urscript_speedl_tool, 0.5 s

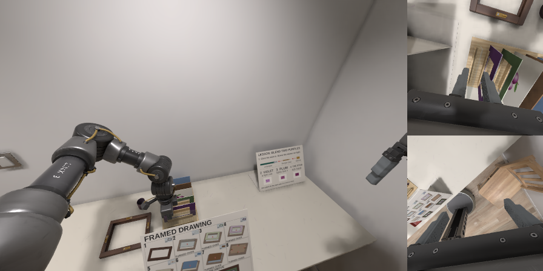R 467 261 207, 0 100 0, 97 0 -25, 110. L -163 664 352, 0 100 0, -24 0 97, 26. Base. Head 14 32. Camera 824, 0 53 85, 100 0 0

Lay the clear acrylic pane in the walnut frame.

speedl(in_tool([0.000, 0.000, 0.000, 0.00, 0.00, 0.00]), a=5) # right
rq_move(0) # right
speedl(in_tool([0.000, -0.001, 0.040, 0.00, 0.00, 0.00]), a=5) # left
rq_move(194) # left
set_base([0.000, 0.000, 0.000])
set_head([0.00, 0.00])
